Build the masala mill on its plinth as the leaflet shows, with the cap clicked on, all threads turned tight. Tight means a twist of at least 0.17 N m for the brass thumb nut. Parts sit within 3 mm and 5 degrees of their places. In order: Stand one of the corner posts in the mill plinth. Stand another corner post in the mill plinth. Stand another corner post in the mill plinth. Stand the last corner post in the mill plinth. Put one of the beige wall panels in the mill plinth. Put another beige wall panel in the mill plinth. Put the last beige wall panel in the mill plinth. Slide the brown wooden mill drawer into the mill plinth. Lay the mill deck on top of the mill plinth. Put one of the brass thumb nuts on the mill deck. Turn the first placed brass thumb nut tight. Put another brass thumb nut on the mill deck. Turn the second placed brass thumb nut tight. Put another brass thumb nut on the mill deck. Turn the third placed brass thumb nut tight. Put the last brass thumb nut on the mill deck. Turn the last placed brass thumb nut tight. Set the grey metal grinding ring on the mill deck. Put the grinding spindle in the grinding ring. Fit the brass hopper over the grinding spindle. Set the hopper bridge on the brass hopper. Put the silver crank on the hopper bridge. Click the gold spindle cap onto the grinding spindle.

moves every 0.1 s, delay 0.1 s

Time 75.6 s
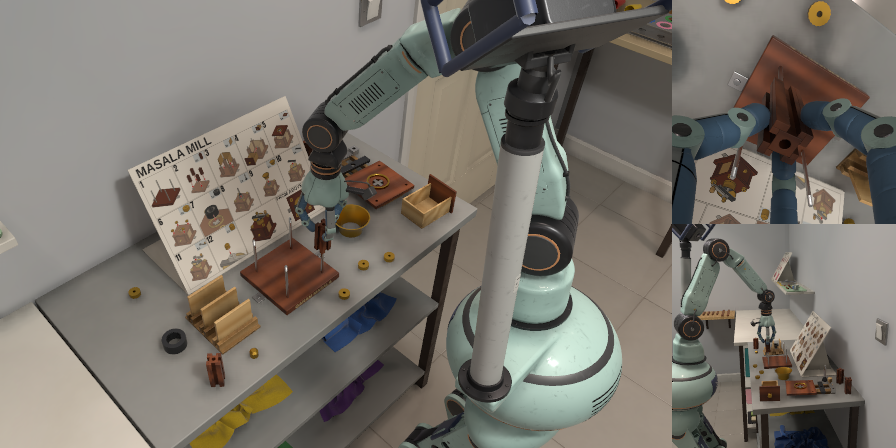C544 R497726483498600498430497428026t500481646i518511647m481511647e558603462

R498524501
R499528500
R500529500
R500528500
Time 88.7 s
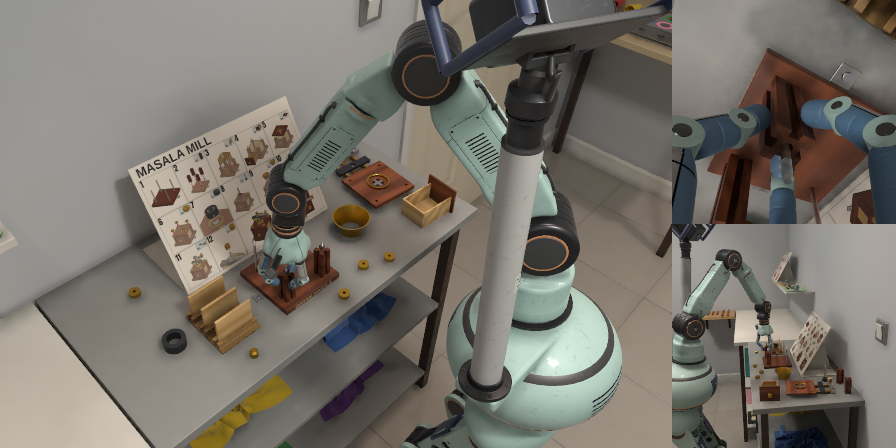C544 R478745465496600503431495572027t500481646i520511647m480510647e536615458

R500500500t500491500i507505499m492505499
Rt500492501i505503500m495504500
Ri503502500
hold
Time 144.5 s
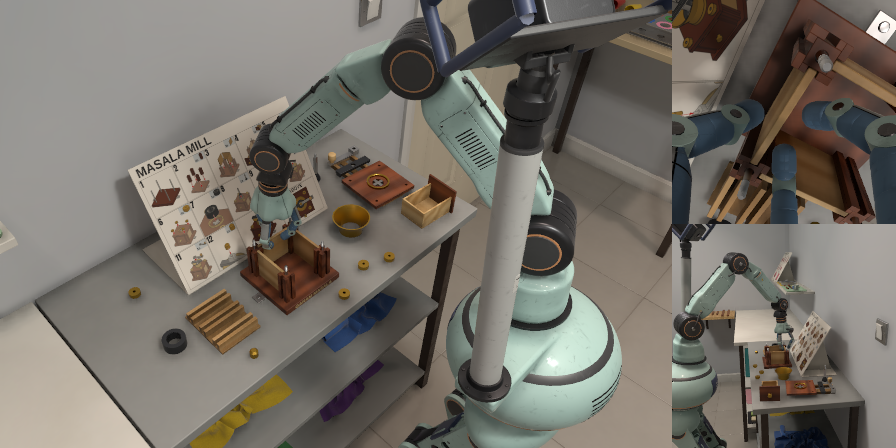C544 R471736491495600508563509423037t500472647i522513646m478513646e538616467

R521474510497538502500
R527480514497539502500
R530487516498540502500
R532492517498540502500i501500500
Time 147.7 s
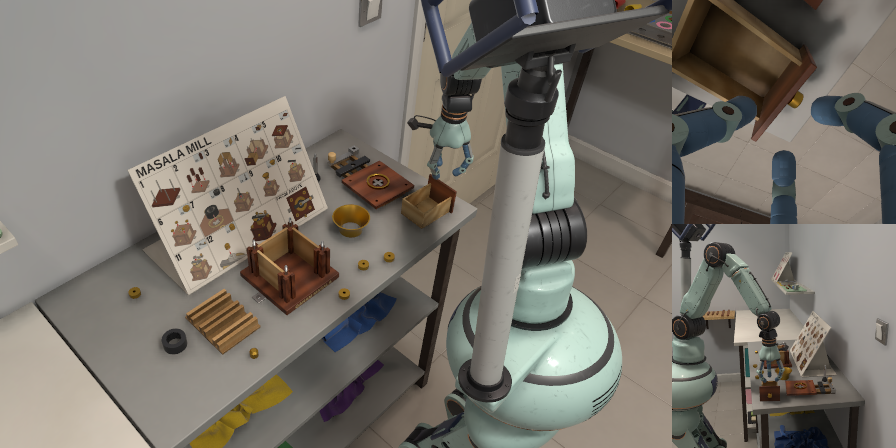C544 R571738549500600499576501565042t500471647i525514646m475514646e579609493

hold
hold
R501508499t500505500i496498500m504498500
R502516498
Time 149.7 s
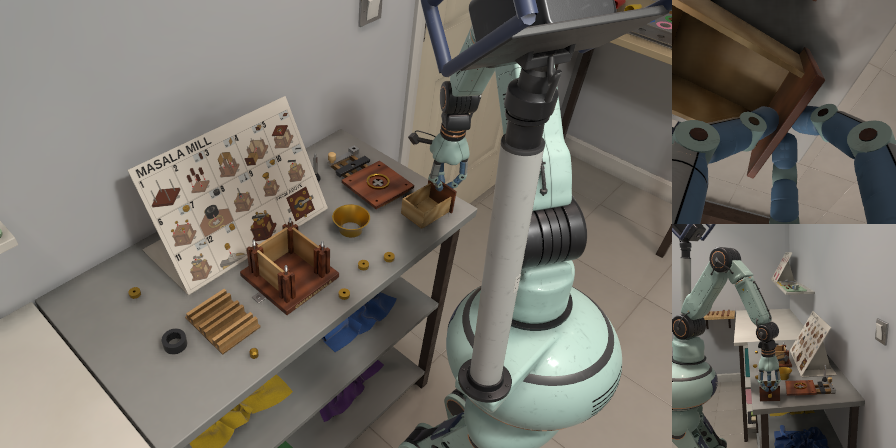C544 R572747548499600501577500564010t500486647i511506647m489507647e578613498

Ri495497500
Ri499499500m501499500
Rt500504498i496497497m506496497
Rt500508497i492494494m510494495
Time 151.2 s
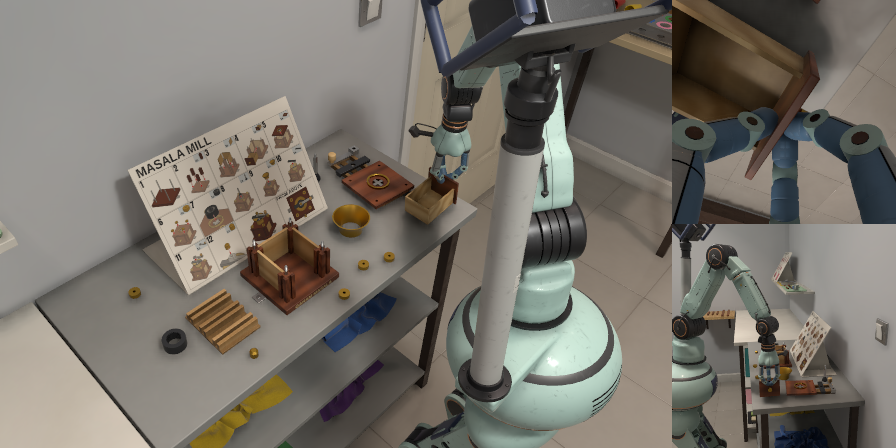C544 R572736548499600501566500575003t500487646i506504645m493505645e580608491

R501445500501469500500i493491494
R500445499501469500500
R500445500500468500500
R500446500500468500500
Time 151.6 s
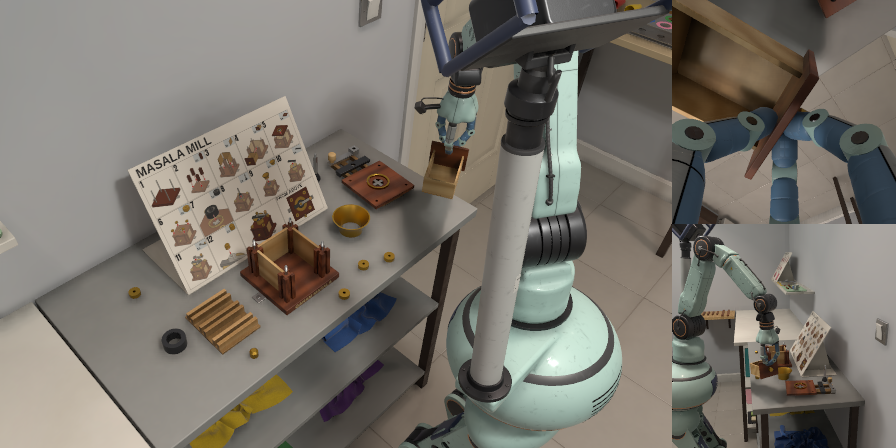C544 R572712548498600502524498597003t500487646i506504645m493504645e583600475

R500446500500468500500
R501447499501469499500
R500446496501468499500
R499450489500468499500i494491495m505493496
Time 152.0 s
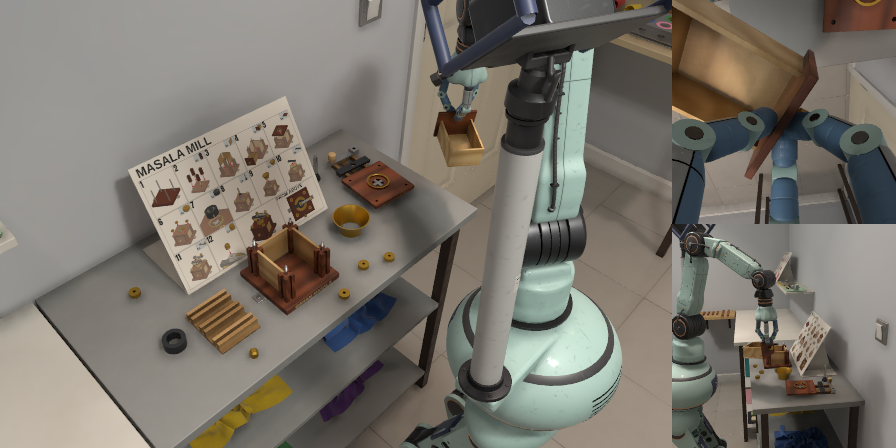C544 R572688547498600503476497597003t500487646i506504645m493504645e585597464

R498466472500468500500
R497484456501469500500
R496494448501469499500
R496498445501468499500
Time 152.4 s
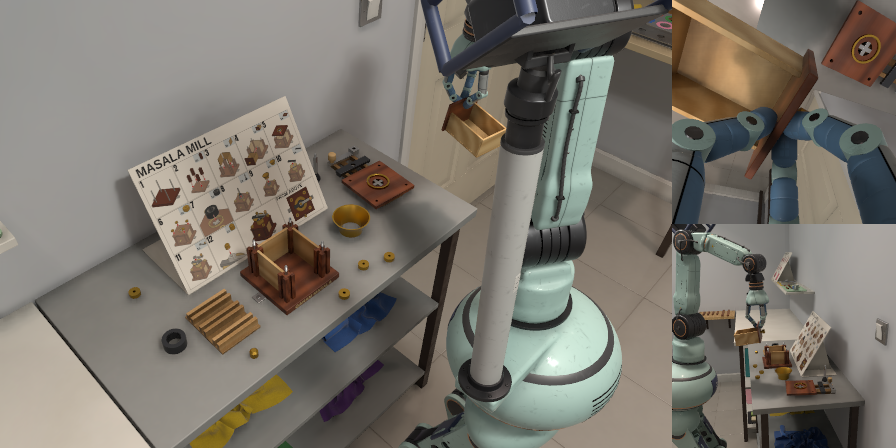C544 R571678530497600504434495575003t500487646i506504645m493504645e588594445

R496501446501468499500m504493497
R495501446501468499500
R493501446500468499500
R490500446500468500500
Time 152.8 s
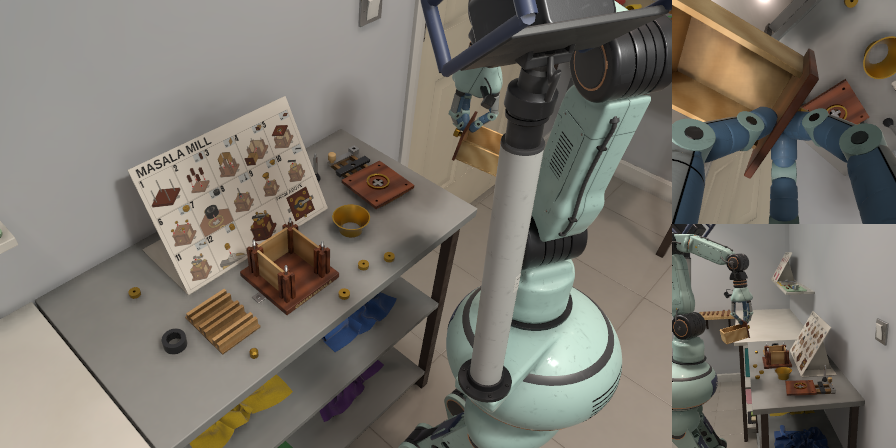C544 R568679506496600505406495535003t500486646i506504645m493504645e596597422

R484500448501469500500
R478501450501469499500
R471501455501468499500t500511494i495491495m503493497
R464500460501468499500
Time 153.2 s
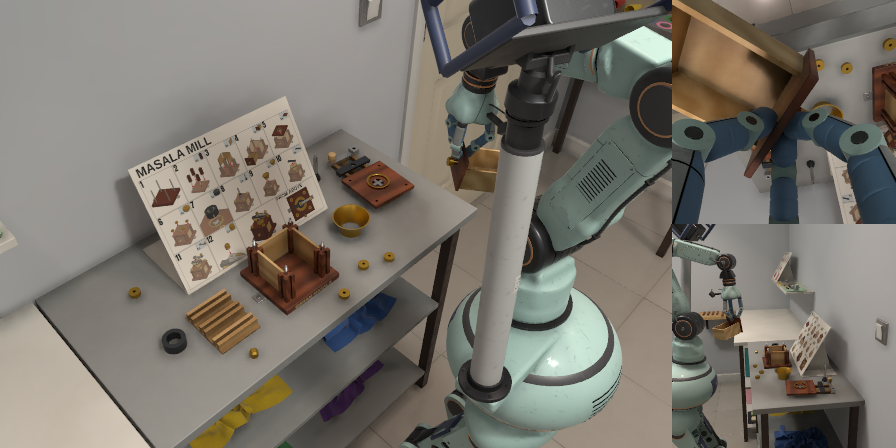C544 R560679485495600506401496488003t500486646i506504645m493504645e616602414

R456500467501468499500
R451500474501468499500
R446500481501468499500
R444500486501468499500
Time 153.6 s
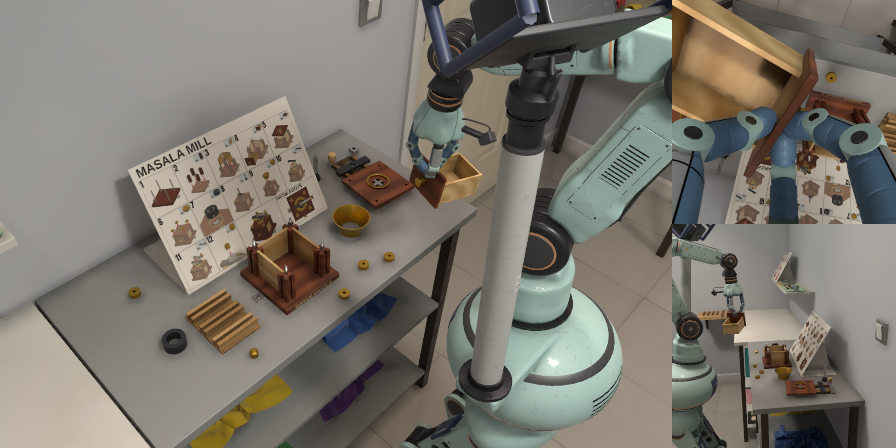C544 R540678473495600507418500443003t500486646i506503645m493503645e622599435

R443500490501468500500
R443501493502468500500
R444501495502469499500
R444501495502469499500
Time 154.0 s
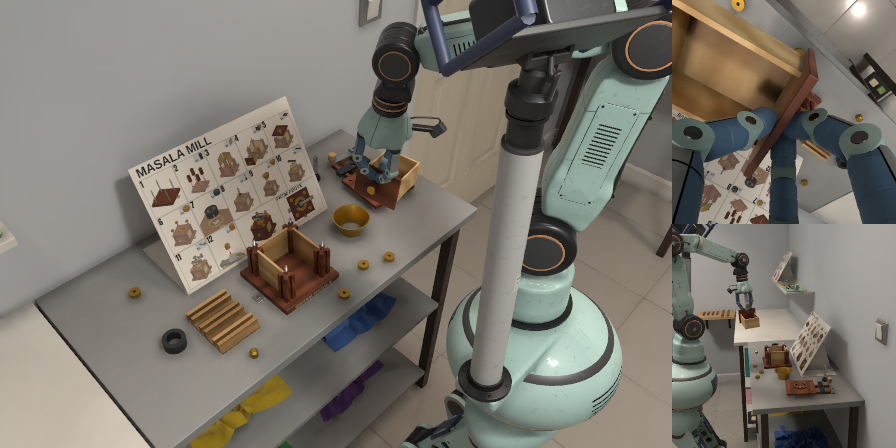C544 R517678469494600507453503412003t500486646i506503645m493503645e603595447

R443504495502468499500
R447510495503468499500
R462527496503468499500t500512494i496492496m502493497
R479543498503468499500
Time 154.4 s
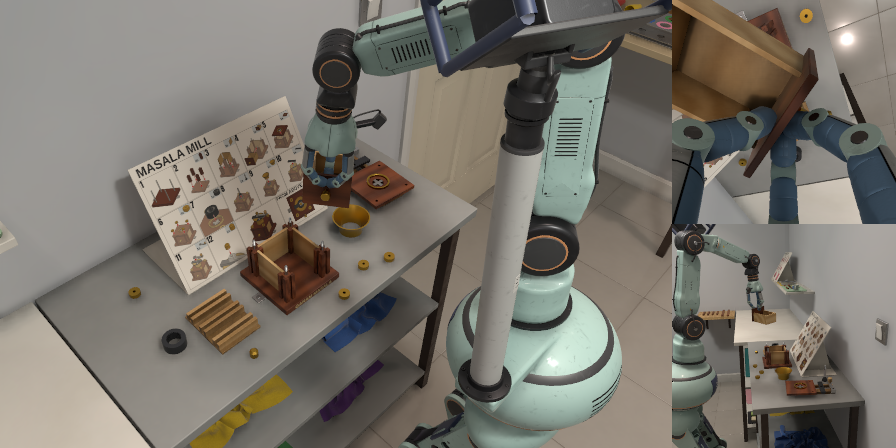C544 R496684467494600507500507400003t500486646i506503645m493503645e582595451

R491552499503468499500
R497555500503469499500
R499556500503469499500
R499554500503470499500
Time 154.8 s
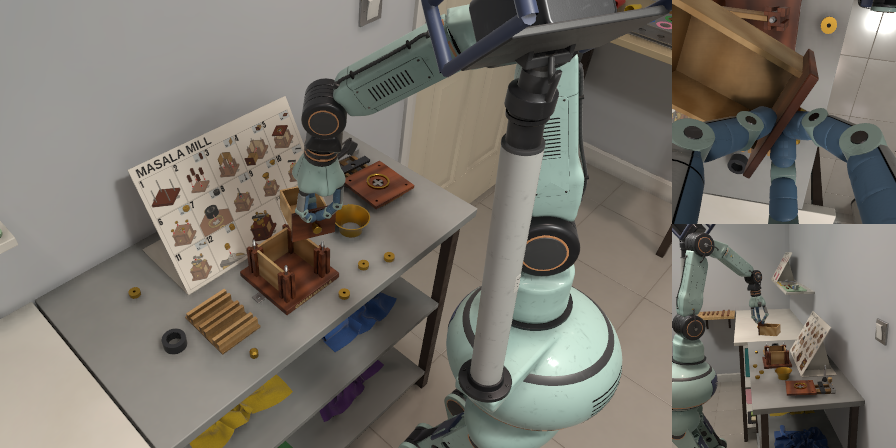C544 R493707467492599508546511412003t500486646i506503645m493503645e571597453

R500547500502474499500
R500536500502480499500
R500519500501490500500
hold
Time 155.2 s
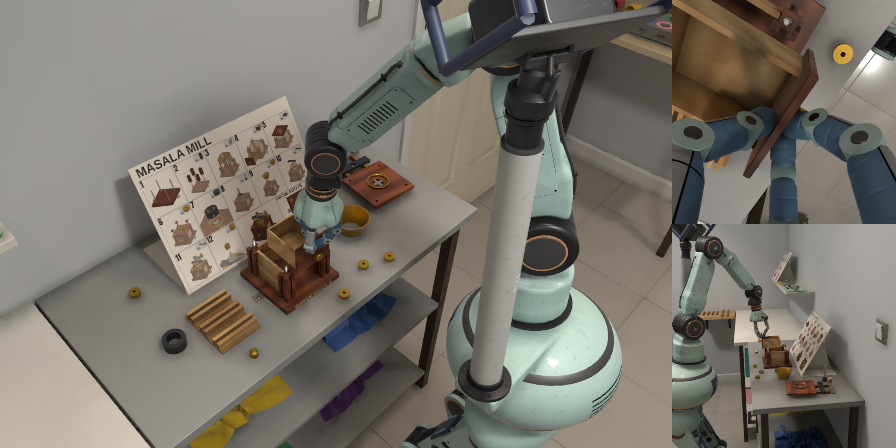C544 R493722467491599508569512429003t500486646i506503645m493503645e562600455

R501501500500500500500
hold
hold
R501502500499500500500
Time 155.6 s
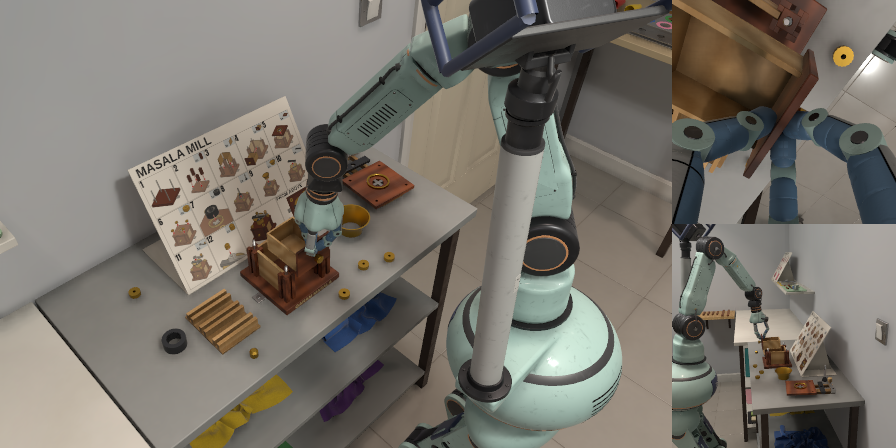C544 R493723467491599508570512429003t500486646i506503645m493503645e561601455

R502504501498501500500
R501505501
R500504501
R500504500
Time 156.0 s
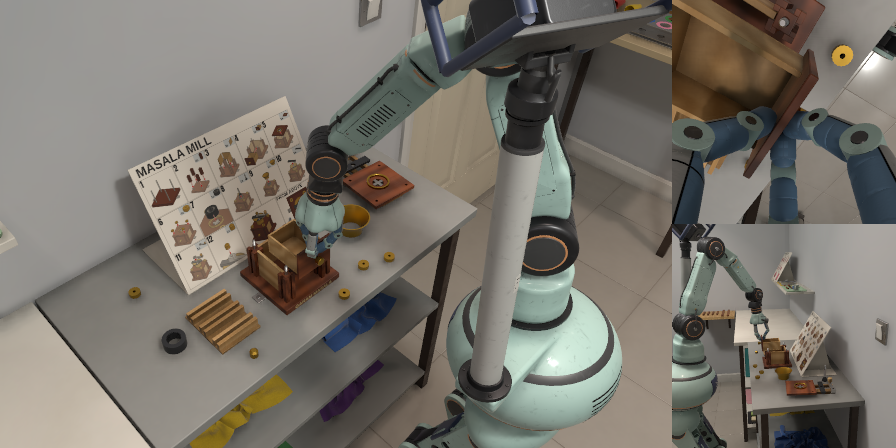C544 R494725467491599507569511428003t500486646i506503645m493503645e560601455

R501505500
R500505500
R500504500
R500502500
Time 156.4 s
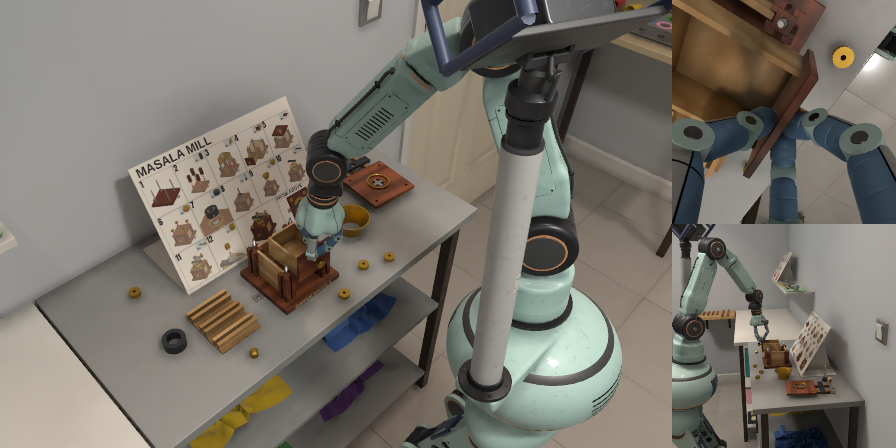C544 R494727467491599507569511428003t500486646i506503645m493503645e559602456

hold
R500500500
hold
R500502500
R500510500499499500500
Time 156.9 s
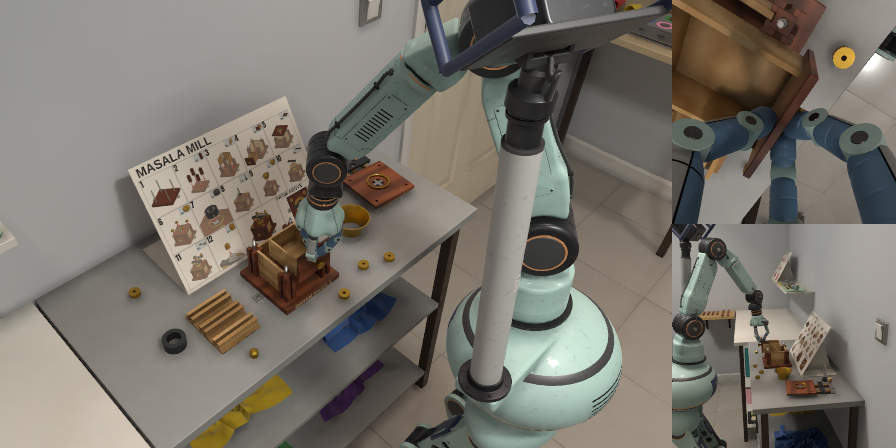C544 R494727467491599507569511428003t500486646i506503645m493503645e558602456

R501520500
R500526500
R500527500
R498524502
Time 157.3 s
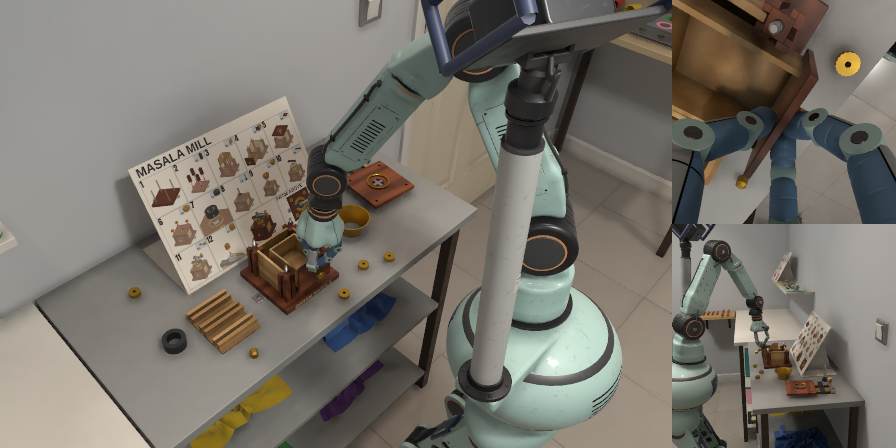C544 R494738467492599506570510429003t500486646i506503645m493503645e551606457

R496521504
R494513506
R494506506
R497501504
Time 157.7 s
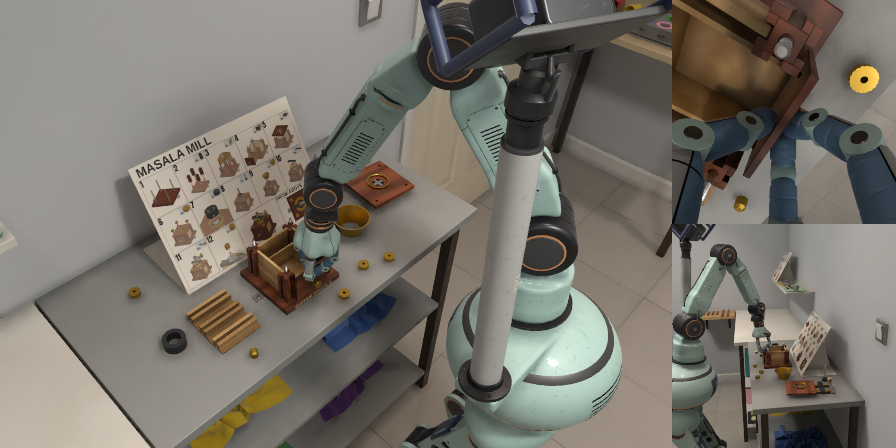C544 R492744470492599506570510429003t500486646i506503645m493503645e545609459

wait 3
Rt500506497i498496498m501497499
Rt500501500i499500500m501500500
Rt500498500i502501500m498501500
Rt500496500i504502500m496502500
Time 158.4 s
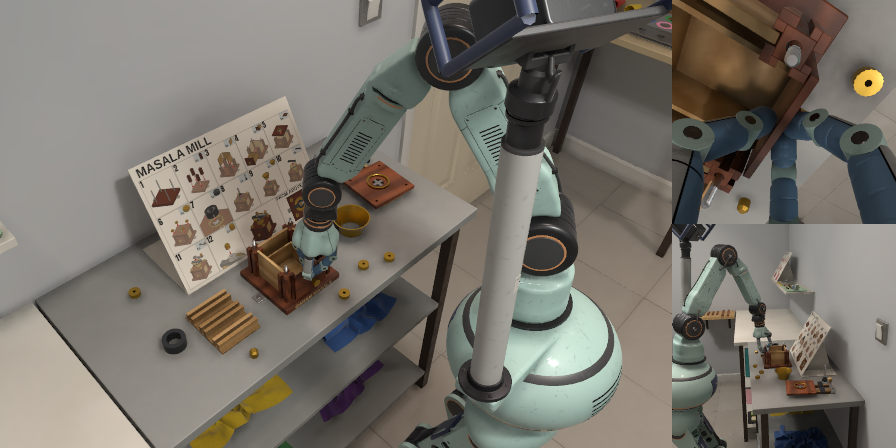C544 R491744470491599506570510429005t500485647i507504646m492505645e545609459

R500501500t500493499i510505500m491504500
Rt500493500i511505501m491505501
Rt500498500i507504501
hold
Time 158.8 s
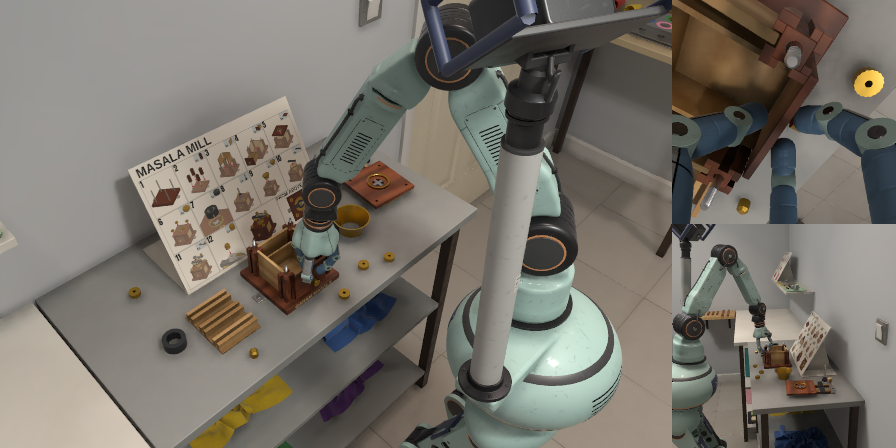C544 R491744470491599506570510429023t500478646i516509646m484509646e545609459

Rm499501501
hold
hold
R501488499
R501477499
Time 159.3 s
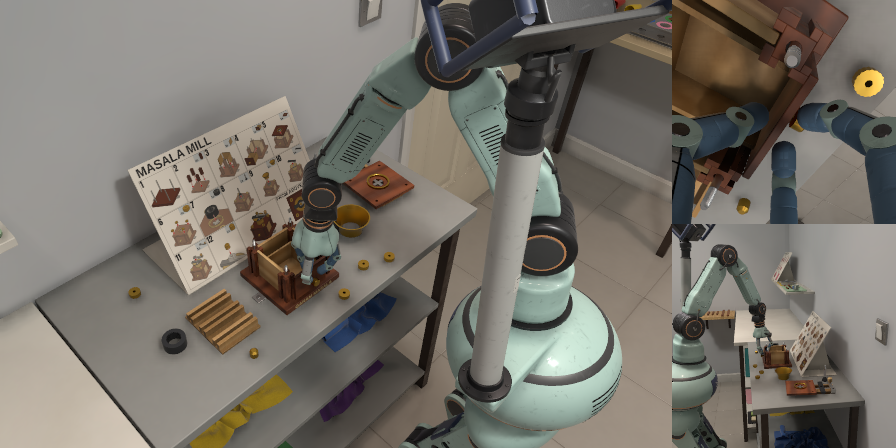C544 R491742470491599506570510429024t500480646i517510646m483510647e546608459

R501476500
R499482501500500499500
R498490501
hold
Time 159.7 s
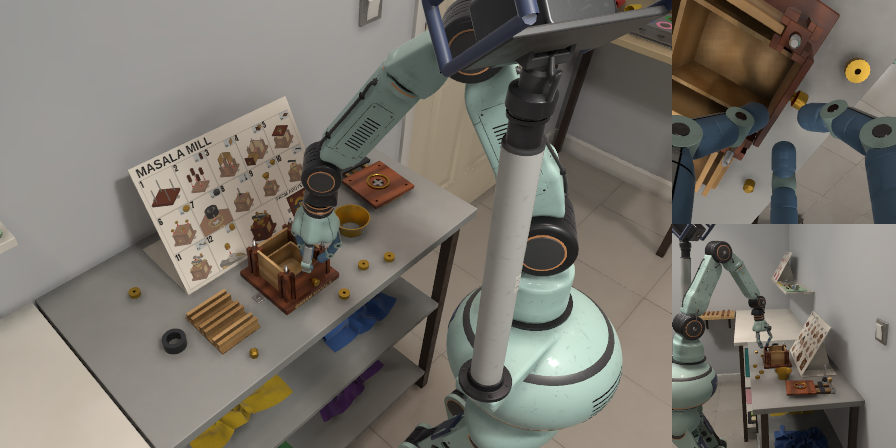C544 R491734470492599506570510429024t500480646i517510646m483510647e552605458

R500500500
hold
R501498501500502500500t500494501i506504501m494503500
R504490506499508500500t500482501i517510501m484509500
R508483513498515501500t500473500i526515500m475515500
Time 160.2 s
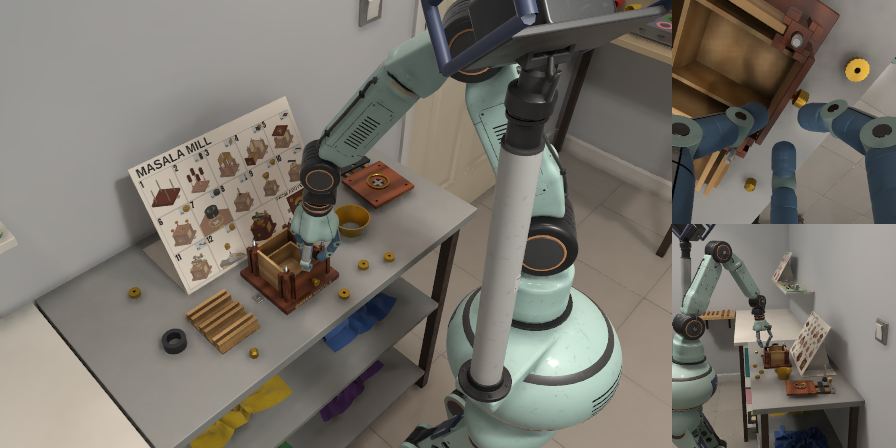C544 R492733470492600506568510427030t500477647i519511647m480511647e554604458

R512484524498523501500t500465500i532518500m469518500
R514490532498529501500t500462499i534519499m466520499
R515494536497532501500t500464498i534520497m466520497
R515496536497532500500t500469494i530517493m470517493
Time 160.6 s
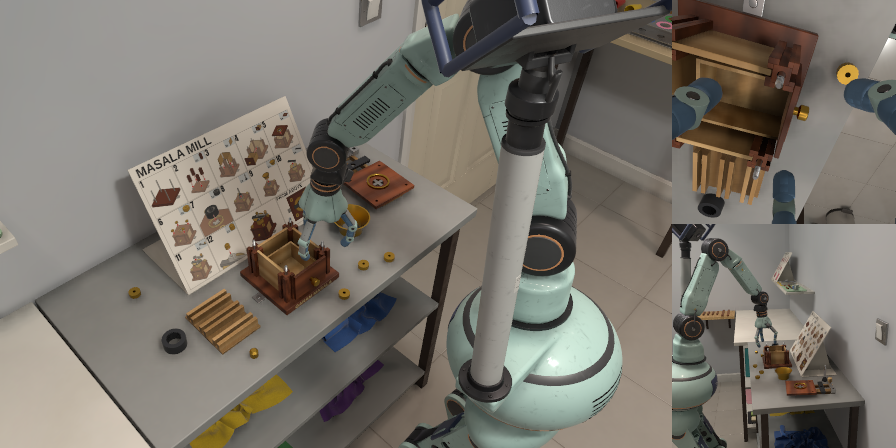C544 R497727482492600505537507407114t500434648i556532648m444532648e560602461

R515498536498532500500t500481494i519511493m481511493
R516500536498532500500
R516500537498531501500t500496498
R515500537498532501500
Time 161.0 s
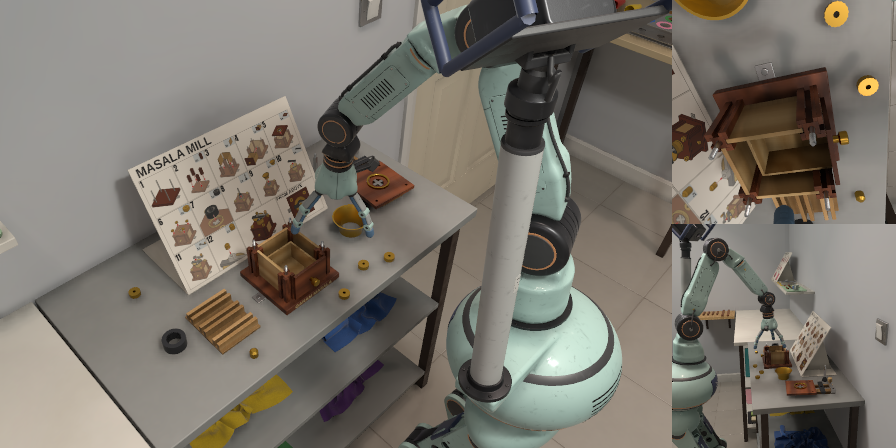C544 R504727497494600504489503401142t500409642i580546641m421546641e562603466

R515500536498532500500t500498499
R515500536499532499500t500500499
R515500536499532500500
R515500537499532500500
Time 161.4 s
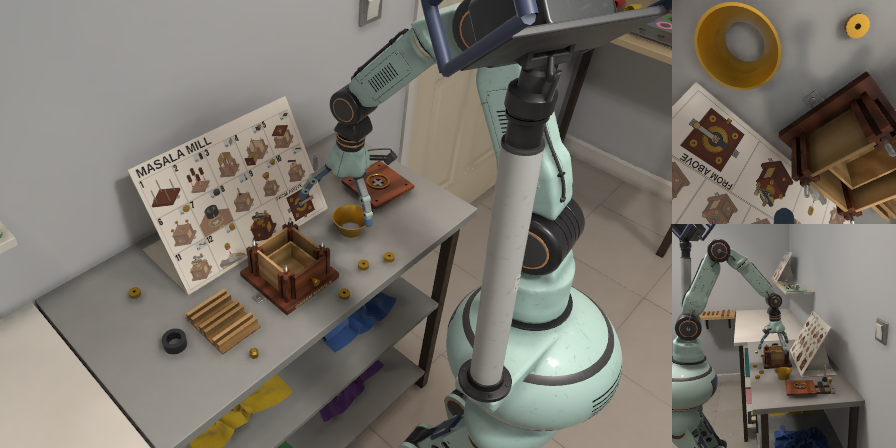C544 R510727513495600503443500418142t500408640i580546640m420546640e562604472

R516500537498531500500
R515500536499531500500
R515500536499532500500
R515500536499532500500
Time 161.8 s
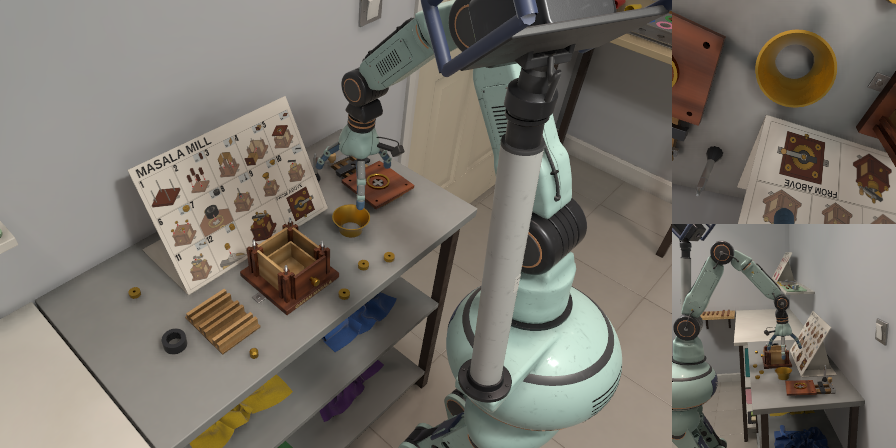C544 R517727530496600502411498454142t500408640i580546640m420546640e562607480

R515501536499532499500
R515502537499532499500
R515506536499532500500
R514509535500531500500
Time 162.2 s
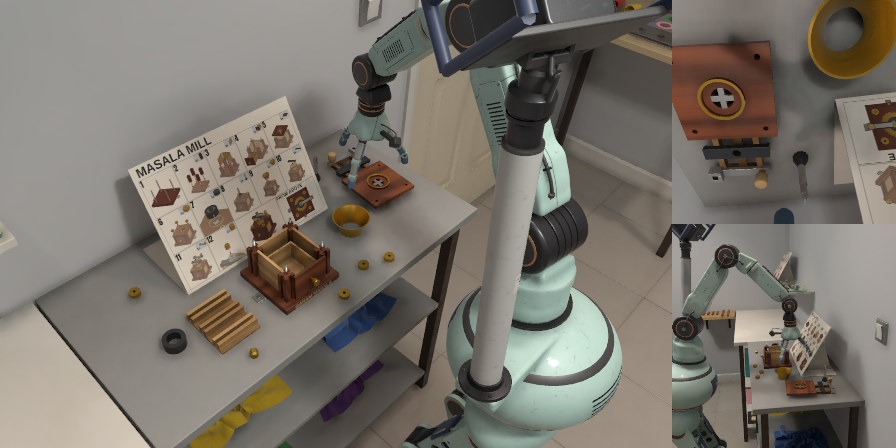C544 R523727546498600501400498501142t500408640i580546640m420546640e562612489

R514514532500531499500
R513520530499532499500
R510527524500532500500
R507532518500531500500
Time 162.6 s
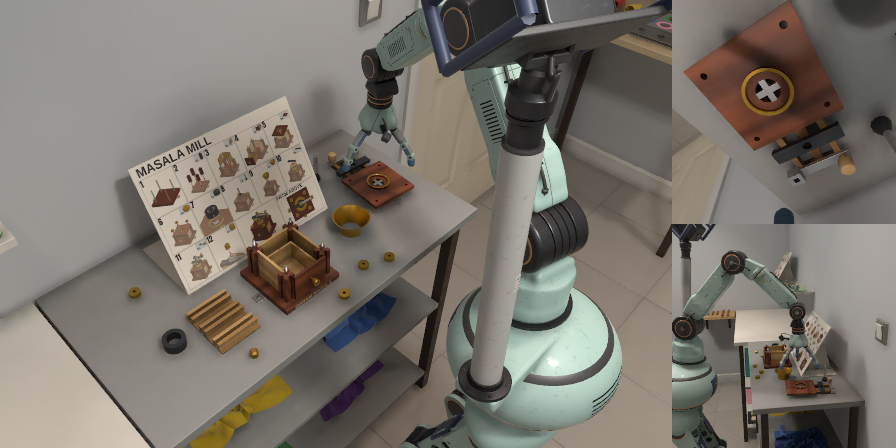C544 R529735559499600500412499548142t500408640i580546640m420546640e561620499

R504533511500528499500
R502529505500522499500
R501518501500513500500
R500506500
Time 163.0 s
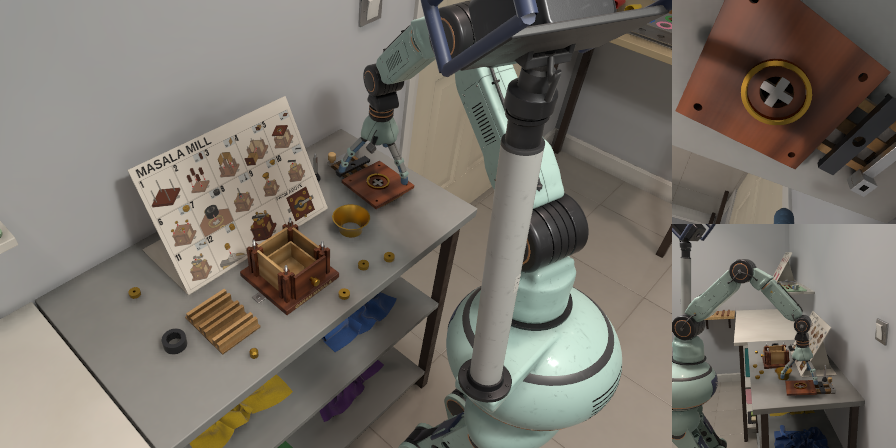C544 R531748563500600499436501577142t500408640i580546640m420546640e559627506

R500500500501500500500
hold
hold
R498511500
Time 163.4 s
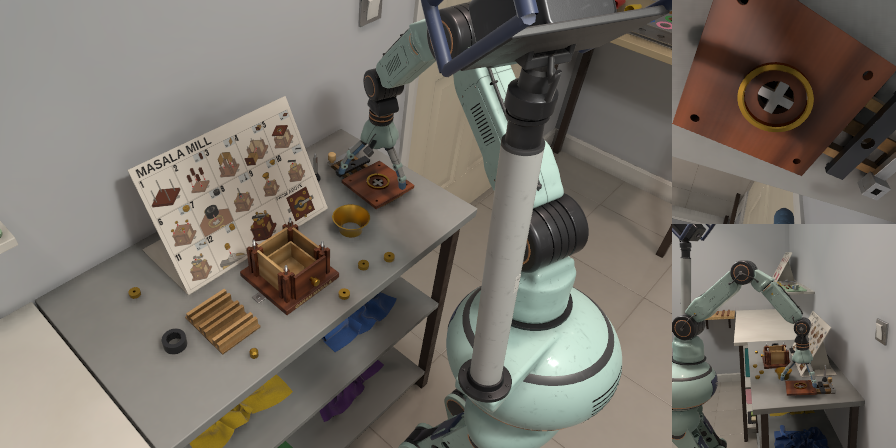C544 R531748564500600500437500578142t500408640i580546640m420546640e559627506

R497522501
R498526501
R499524500500499500500
R500515499
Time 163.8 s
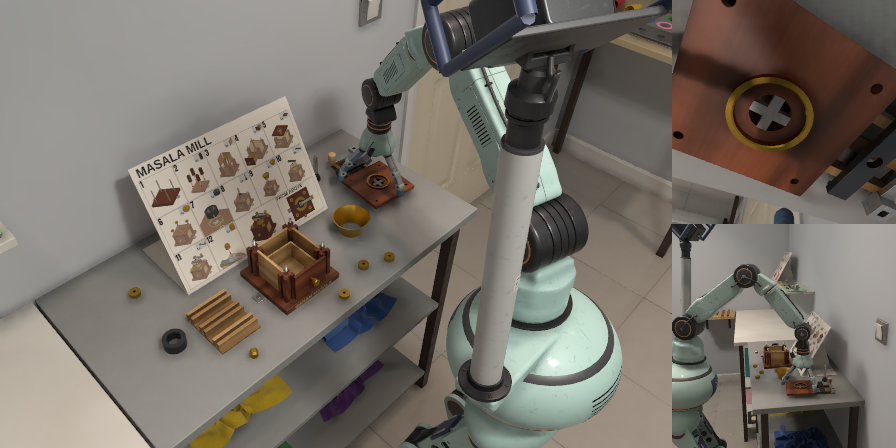C544 R530757564500600500437500578142t500408640i580546640m420546640e556633510

R500505500
R500500500
Rt500504503i495497504m505497504
hold
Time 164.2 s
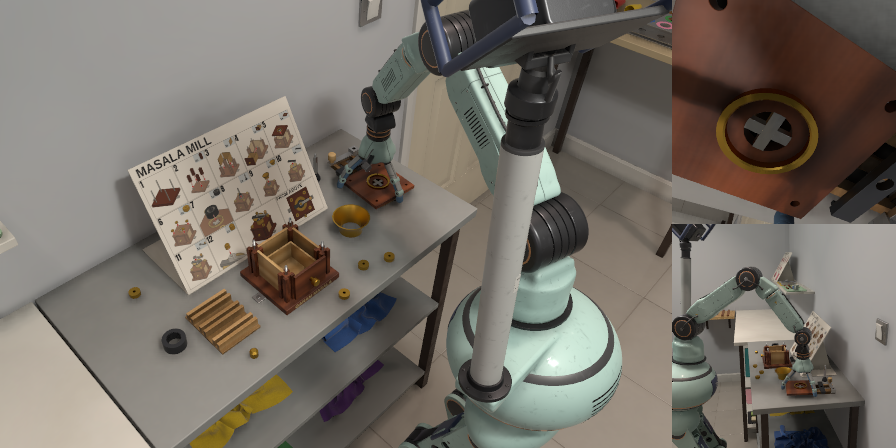C544 R530760564500600500436500577142t500409641i580546641m420546641e556633510

Ri495497504m505497504
Rt500503502i494496504m506497504
R500501500t500503502i498499501m502499501
Rt500503502
Rt500502500i491495504m509495504
Rt500506501i485492506m516491506
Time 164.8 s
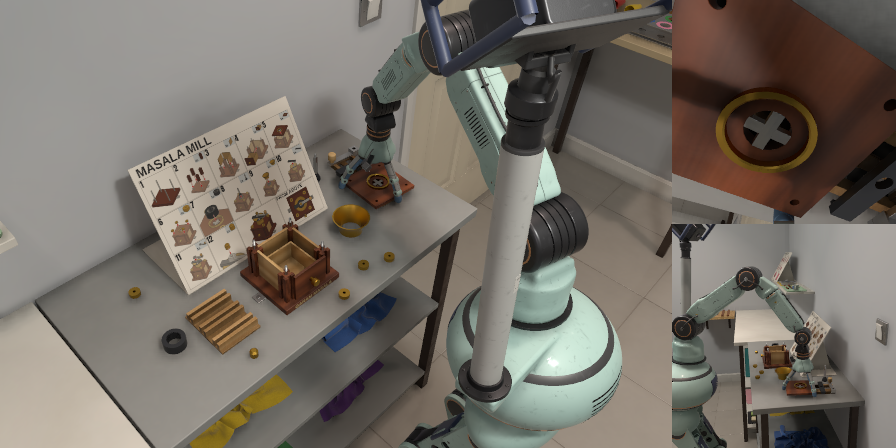C544 R530760564500600500436500577142t500413643i575542644m425542644e556633510

Rt500509503i480489507m520489507
Rt500509504m519490507
Ri481491507m518492507
Ri482492507
hold
R500499500
R500487499
R499473499
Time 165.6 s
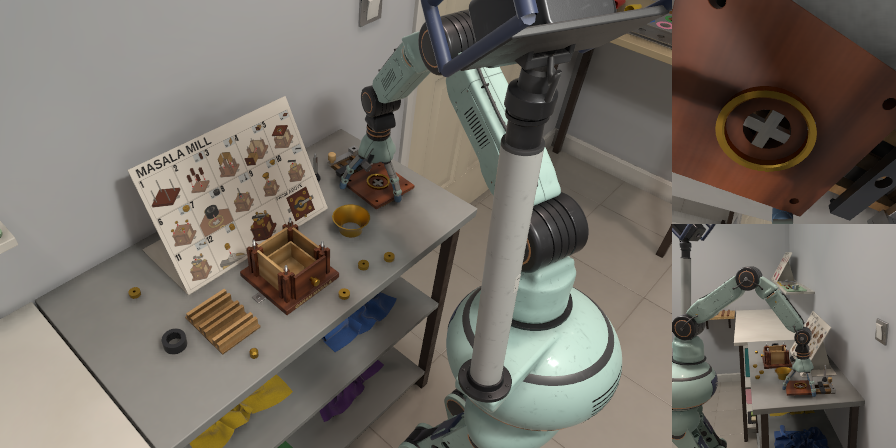C544 R530758564500600500436500577142t500413644i575541645m425542645e557632510

R498459496
R495451492500499500500
R490450485
R485456477499499500500
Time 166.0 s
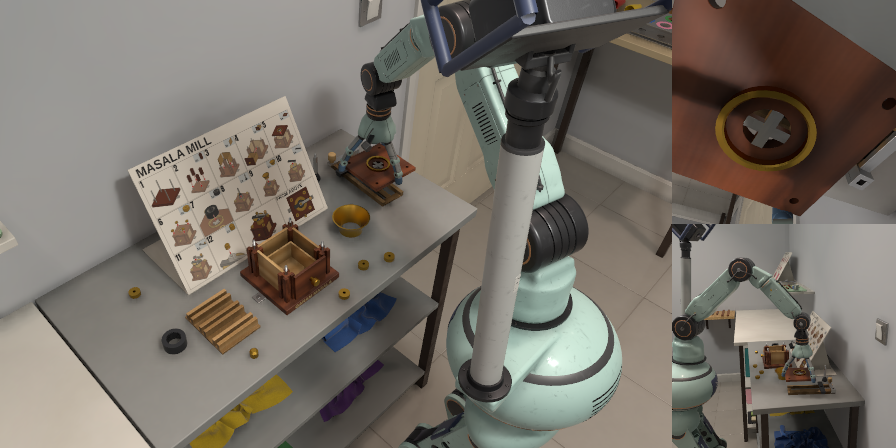C544 R527738560500600501436499577142t500413644i575541645m425542645e560621500

R479465470
R474474464499499500500
R471485460500498500500
R470493457
